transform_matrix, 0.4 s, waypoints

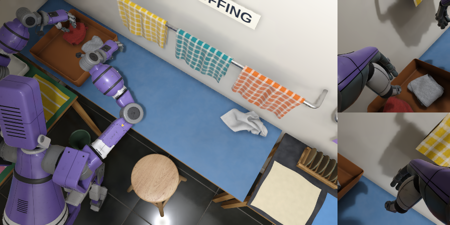R 686 -127 953, 30 -8 -95, 92 -25 31, 36, tips 15 21 124, 21 72 125, 4 72 125, -12 73 122. L 743 121 987, 19 -15 -97, -76 60 -24, 22, tips 15 -28 124, 21 -65 125, 4 -65 125, -13 -65 122. Base. Camera 21 -589 2126, 34 9 -93, 27 -96 1
right matrix: 0.257 0.918 0.301 0.686 0.966 -0.245 -0.076 -0.127 0.004 0.311 -0.951 0.953; gripper: 0.036; thumb: 0.015 0.021 0.124; index: 0.021 0.072 0.125; middle: 0.004 0.072 0.125; ring: -0.012 0.073 0.122
left matrix: -0.620 -0.761 0.189 0.743 -0.784 0.602 -0.151 0.121 0.001 -0.242 -0.970 0.987; gripper: 0.022; thumb: 0.015 -0.028 0.124; index: 0.021 -0.065 0.125; middle: 0.004 -0.065 0.125; ring: -0.013 -0.065 0.122
base: 0.000 0.000 0.000

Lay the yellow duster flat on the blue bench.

right matrix: 0.256 0.919 0.301 0.686 0.967 -0.245 -0.076 -0.127 0.004 0.310 -0.951 0.952; gripper: 0.037; index: 0.021 0.073 0.125; middle: 0.004 0.073 0.125; ring: -0.013 0.073 0.122
left matrix: -0.620 -0.761 0.191 0.743 -0.785 0.601 -0.150 0.121 0.000 -0.242 -0.970 0.988; ring: -0.013 -0.066 0.122
base: 0.000 0.000 -0.191
